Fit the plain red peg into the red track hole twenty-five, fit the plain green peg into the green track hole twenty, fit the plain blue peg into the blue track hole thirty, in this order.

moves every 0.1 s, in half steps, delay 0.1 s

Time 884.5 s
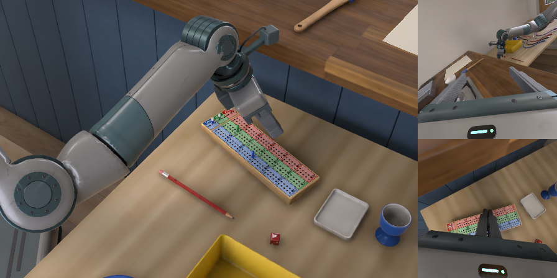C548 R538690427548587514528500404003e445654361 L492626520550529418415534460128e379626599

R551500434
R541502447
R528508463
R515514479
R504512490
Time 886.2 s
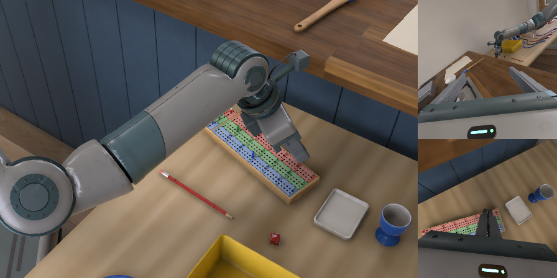C548 R548693415548587514528500404003e446650358 L492626520550529418415534460128e379626599

R499510498
R497510499
R497512499
R497514499
R499516498 L499498498
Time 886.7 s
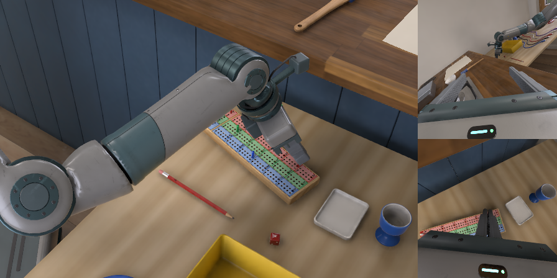C548 R548695415548586514528500404003e446651358 L492626520550529418415534460128e379626599

R499514498
R499512498
hold
R499502498
R499498498
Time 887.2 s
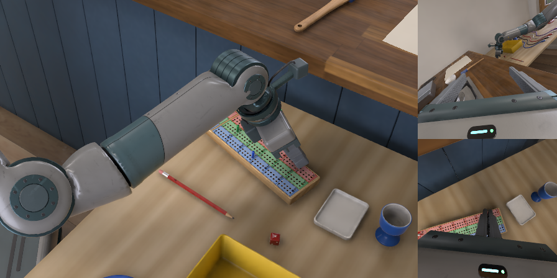C548 R548697415548586514528500404003e446652358 L492626520550529418415534460128e379626599

R499496498
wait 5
R499500498
R497502499
R497504499
hold
hold
R497504497500500500515
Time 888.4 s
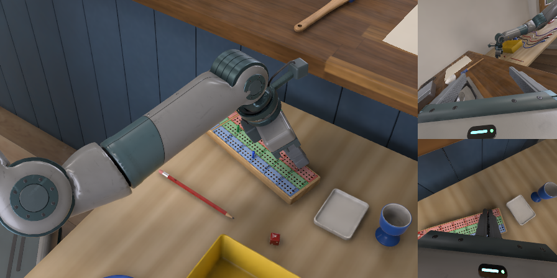C548 R548697415548586514528500404003e446652358 L492625520550529418415534460128e379626599

hold
R499500498500500500500
hold
hold
hold
R497484499
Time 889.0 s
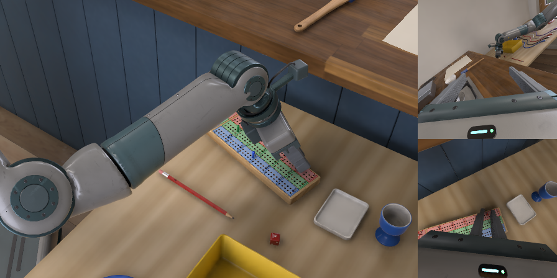C548 R548698415548586514528500404018e446652358 L492626520550529418415534460128e379626599

R496470500500500500504
R488456507e506492504
R476452516
R452462537500498500500
R431478554
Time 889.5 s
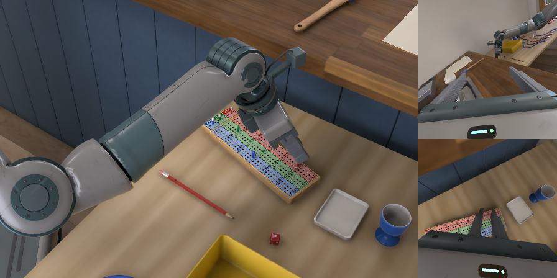C548 R546692417548586514528500404022e446651358 L492626520550529418415534460128e379626599

R415492567500496500500
R410496571
R412498570501496502500
R419498565
R429502555
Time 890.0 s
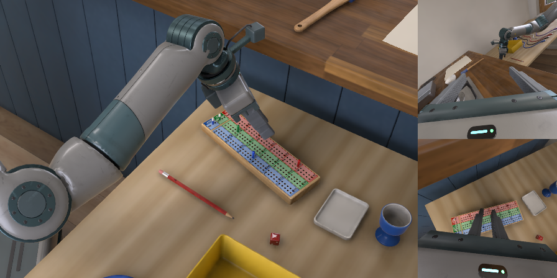C548 R530690430548586515530500405022e443656359 L492626520550529418415534460128e379626599

R443504545500498500500
R462510528
R476516516
hold
hold
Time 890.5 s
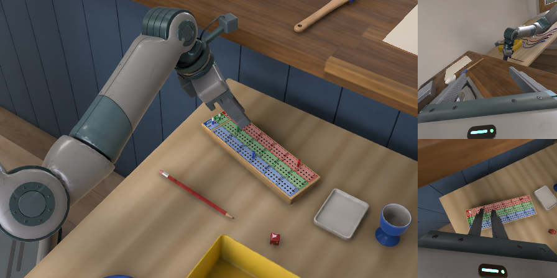C548 R521692437548586515531500405022e441660362 L492626520550529418415534460128e379626599

hold
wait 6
R499506498500500500497
R499514498500500500495
R499520498
R499520498
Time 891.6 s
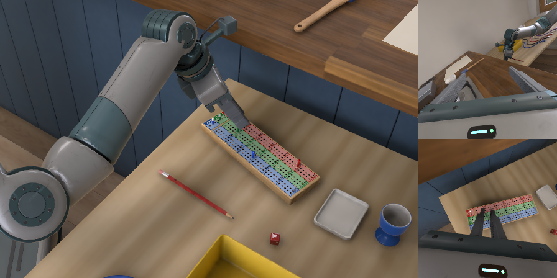C548 R521693438548587515531500405017e440661362 L492626520550529418415534460128e379626599

R499518498
R497516499
hold
R497506499500500500497
R497502499500500500497
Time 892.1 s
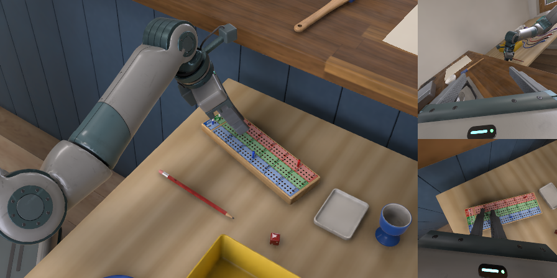C548 R521697438548587515531500405017e439662362 L492626520550529418415534460128e379626599

R499500498500500500486
hold
hold
hold
R497494499502484499500
R497492499503466501500
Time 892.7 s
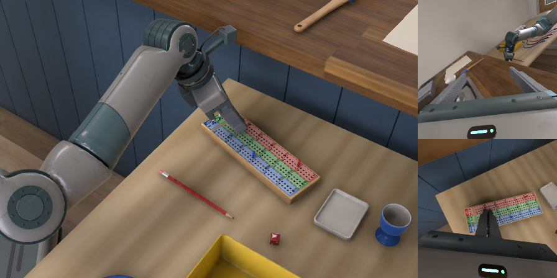C548 R521698438547587515532500405003e439662362 L492626520550529418415534460128e379626599

R497492499503454501500e502486467
R497492499503448501500
R498492501503448501500
R498492501502448499500
R498494501502448499500
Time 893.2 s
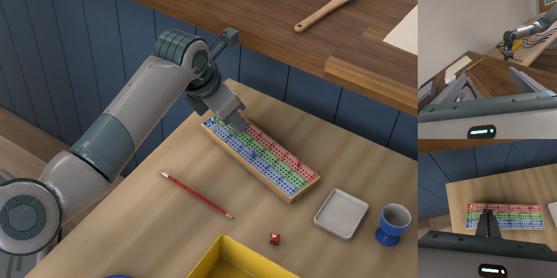C548 R521697438539587531560501420003e440659356 L492626520550529418415534460128e379626599

R496494500502448499500
R496494500502448499500
R496494500502448499500
R496494500501446497500
R496496500501446497500
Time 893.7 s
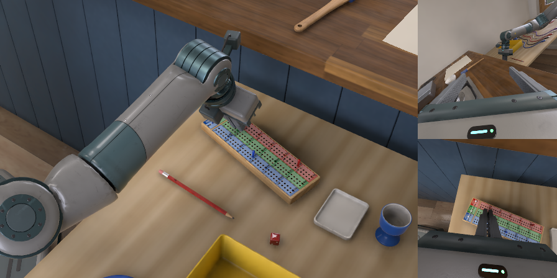C548 R520696439525586543585502447003e442655352 L492626520550529418415534460128e379626599

R496496500501448497500
R497494499500454500500
R497494497500480500500
R499494498500512500500
R499496498500536500500
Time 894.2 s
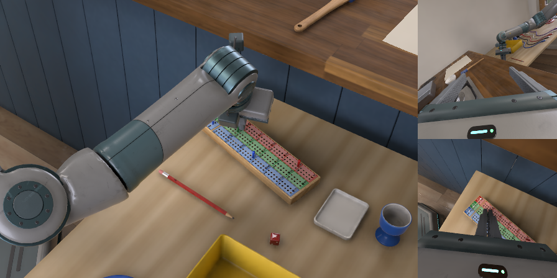C548 R520696439513586549596502473003e445650353 L492626520550529418415534460128e379626599

R501498497500548500500e483526496
R500496496500552500500
R500496496500554500500
R500496496500554500500
R500498496500552500500
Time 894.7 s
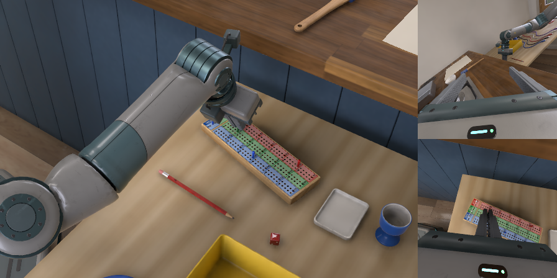C548 R520696438528586542582501443003e442654351 L492626520550529418415534460128e379626599

R501498497500552500500
R501498497500552500500
R499496498500552500500
R499496498500552500500
R498494496499552498500
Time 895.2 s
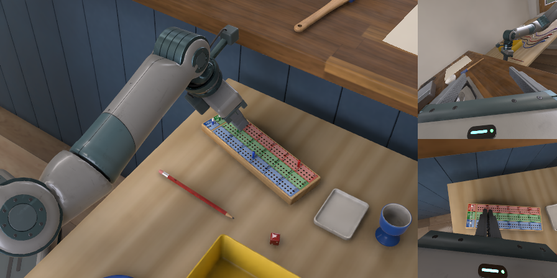C548 R521695438541587529556501417003e440658354 L492626520550529418415534460128e379626599

R498492496497550499500
R498490496497538499500
hold
hold
R499498498
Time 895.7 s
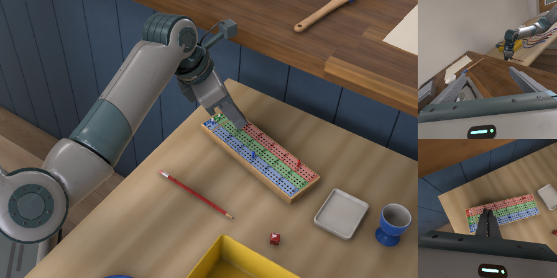C548 R521694438547587516532500405003e441660361 L492626520550529418415534460128e379626599

hold
hold
R499486498
R502478495
R514474481
R527482465
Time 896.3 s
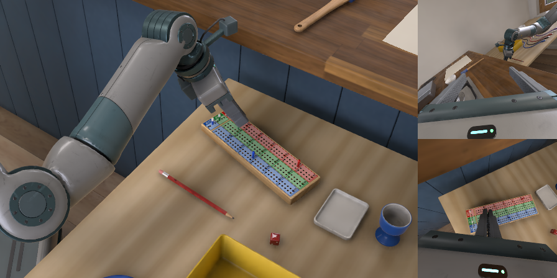C548 R521693437548587515531500405003e441660361 L492626520550529418415534460128e379626599

R542490444
R555494433
R561494426
R559496427
R552500436
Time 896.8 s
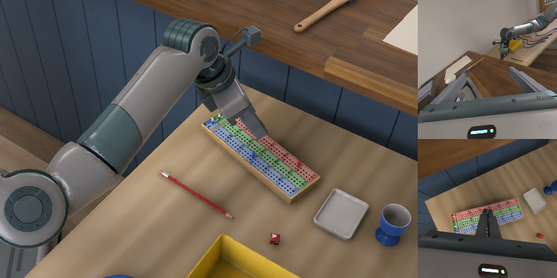C548 R531691426547587515531500405003e443656356 L492626520550529418415534460128e379626599

R541504447
R528508463
R513512480
R505512491
hold
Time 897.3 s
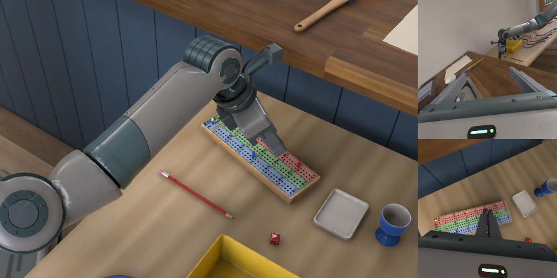C548 R538693418547587515531500405003e443653353 L492626520550529418415534460128e379626599

hold
hold
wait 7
R497502499
R497506499
R497508497
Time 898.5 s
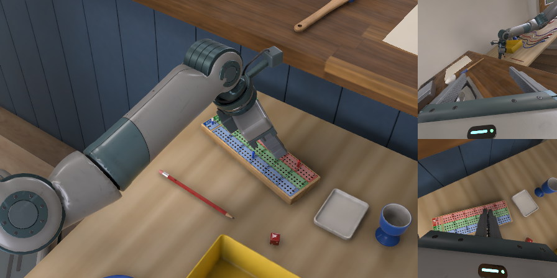C548 R538694418548587515531500405003e443653353 L492626520550529418415534460128e379626599

R498510496
R498512496
R499512498
R497514499
R497514499
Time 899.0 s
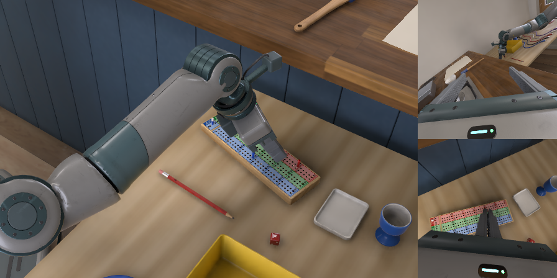C548 R538696418548587515531500405003e442654353 L492626520550529418415534460128e379626599

R497512499e495510509
hold
R497502499
R497496499
R497494499
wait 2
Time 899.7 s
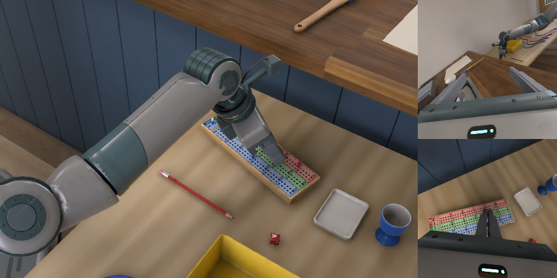C548 R538698418548587515531500405003e442656353 L492626520550529418415534460128e379626599

hold
R499494498
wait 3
R499500498
R497504499
R497504499
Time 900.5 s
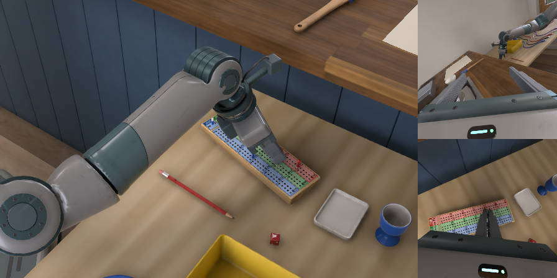C548 R538697418548587515531500405003e442655353 L492626520550529418415534460128e379626599

R497504499
hold
R497502499501500502515
hold
hold
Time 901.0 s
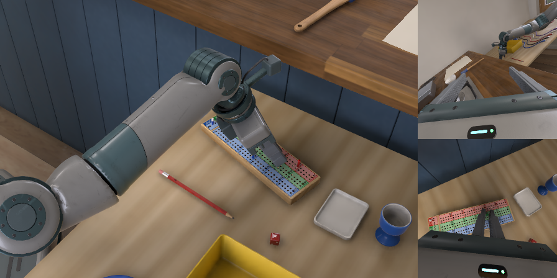C548 R538698418548587515531500405019e442656353 L492626520550529418415534460128e379626599

hold
hold
hold
R499482498
R496466500500500500504
R483452500501504497500
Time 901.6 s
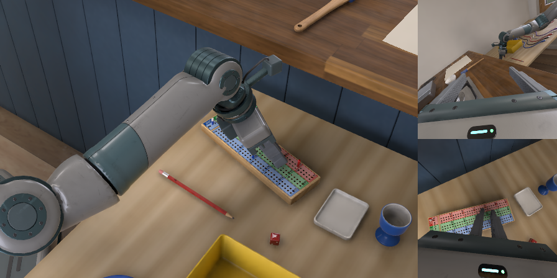C548 R538697418547587515531500405018e442656354 L492626520550529418415534460128e379626599

R464452506500508500500
R447466508500514500500
R442484511500518500500
R452504509
R468514506
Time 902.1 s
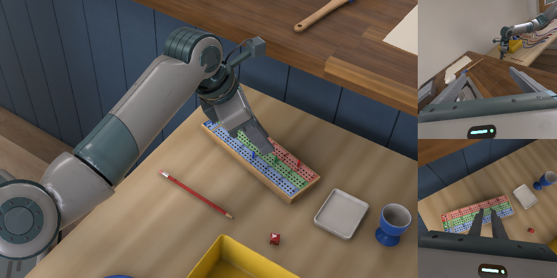C548 R530690419549586512524500403022e441656352 L492626520550529418415534460128e379626599

R484514502500504500500
hold
hold
hold
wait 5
R499506498500500500497
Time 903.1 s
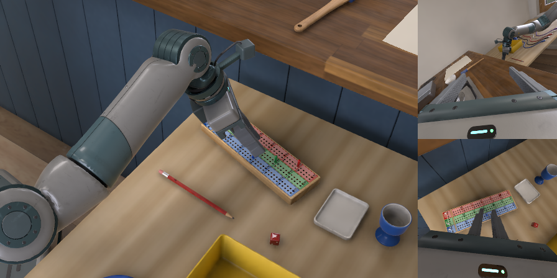C548 R527693420549586511521500402022e439658352 L492626520550529418415534460128e379626599

R499512498500500500494
R498520496
R498520496
R498518496
R499516498
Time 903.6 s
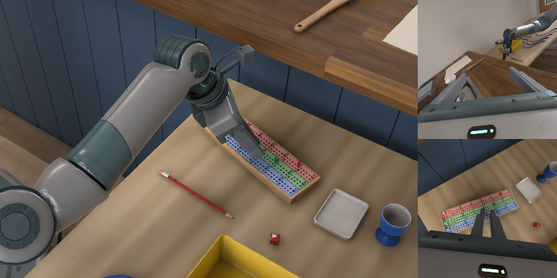C548 R527696420549586510521500402016e439659352 L492626520550529418415534460128e379626599

hold
hold
hold
R497498499500500500484
hold
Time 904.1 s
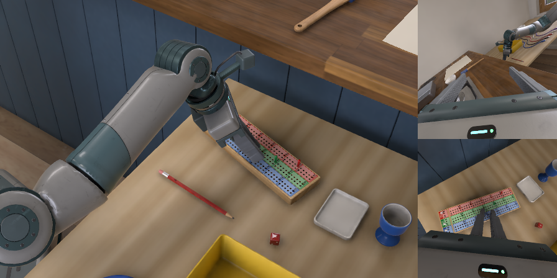C548 R528697420549586510521500402016e438660352 L492626520550529418415534460128e379626599

hold
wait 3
R497496499499484503500
R498494501498468505500
R498492501498454505500
R498492501498448505500
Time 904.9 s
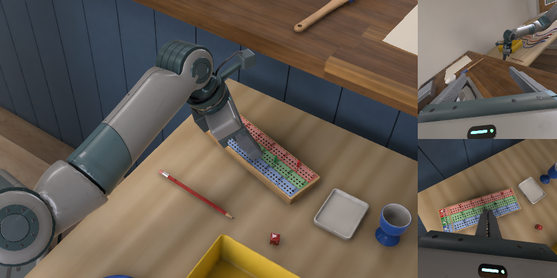C548 R527697420547587513528499404003e439659351 L492626520550529418415534460128e379626599

R498492501500448504500
R498494501500448504500
R498496501501448502500
R497494499503446501500
R496494500503446501500
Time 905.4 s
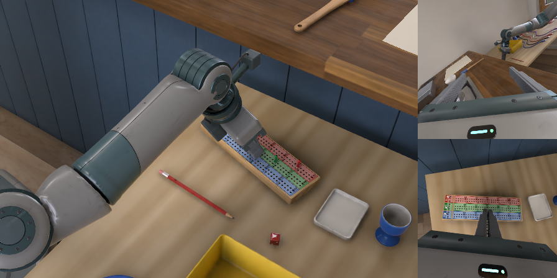C548 R527697421537589527560500420003e440653346 L492626520550529418415534460128e379626599

R496494500503448501500
R496494500503448501500
R496494500503448501500e516484513
R496496500503448501500
R496494500502454499500
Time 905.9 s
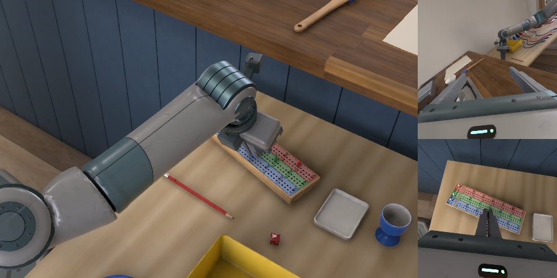C548 R527696421523589540585502447003e443649345 L492626520550529418415534460128e379626599

R497494499500480500500
R499496498499512498500
R499496498499536498500
R501496497499548498500
R501496497499552498500
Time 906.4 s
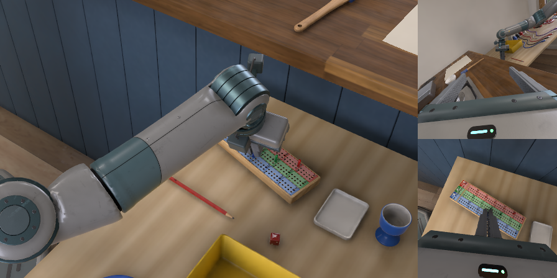C548 R527696421519589542590502456003e443648345 L492626520550529418415534460128e379626599

R501496497499552498500
R501496497499552498500
R498496496499552498500
R498494496499552498500
R500494496499552498500
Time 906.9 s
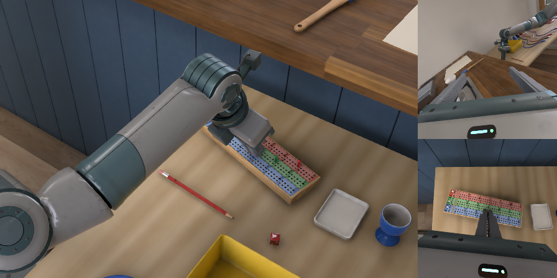C548 R527696421534589532568500427003e441652345 L492626520550529418415534460128e379626599

R500496496499552498500
R498498496501552497500
R498496496502546495500
R498494496502538495500
R498492496502530495500
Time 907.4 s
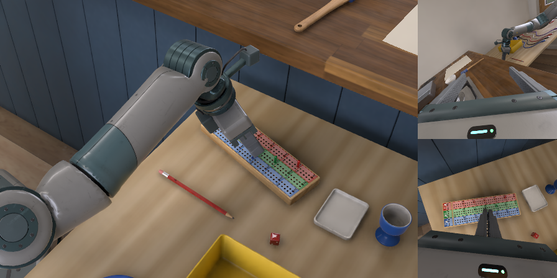C548 R527695420544588517538499407003e440655348 L492626520550529418415534460128e379626599

R498492496503526497500
R499494498503518497500e497514519
hold
hold
hold
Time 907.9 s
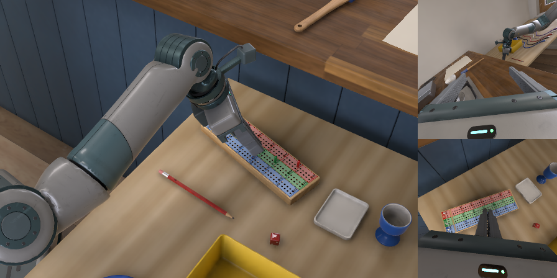C548 R527694420549587511522500402003e439658351 L492626520550529418415534460128e379626599

hold
R499488498
R500478496
R512474482
R525480466
R543488446
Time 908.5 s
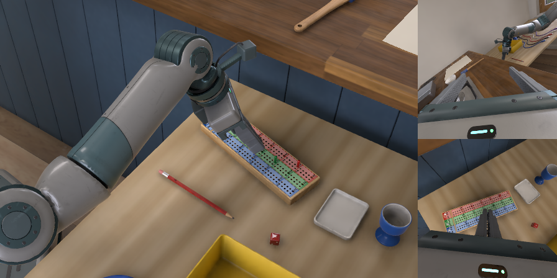C548 R528692420549586511522500402003e440657351 L492626520550529418415534460128e379626599

R555494433
R561496426
R559498427
R552500436
R543502446
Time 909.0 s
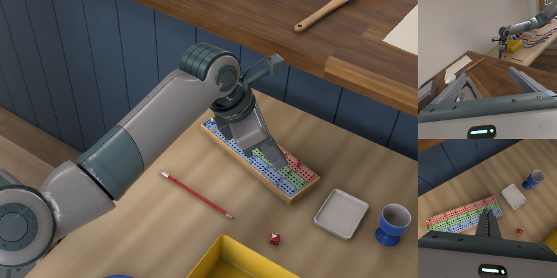C548 R539691407548587511522500402003e442652347 L492626520550529418415534460128e379626599

R529508465
R515514479
hold
hold
hold
